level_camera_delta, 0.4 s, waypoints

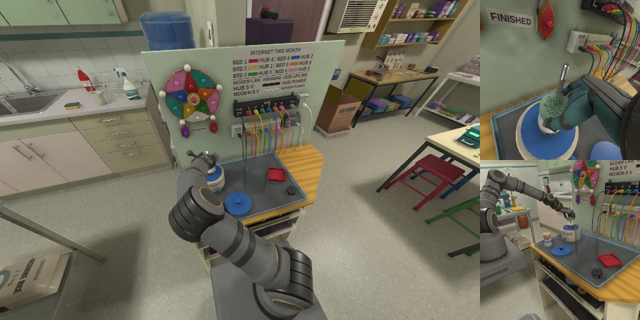R -159 590 589, -40 85 35, 66 1 75, 32, tips 13 9 104, 13 69 105, 6 37 55. Base. Head -18 44. Camera 765, 0 69 72, 100 0 0

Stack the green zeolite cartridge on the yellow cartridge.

R499404500500500500485t501512499i501489499m500501497 B500500500 E501500
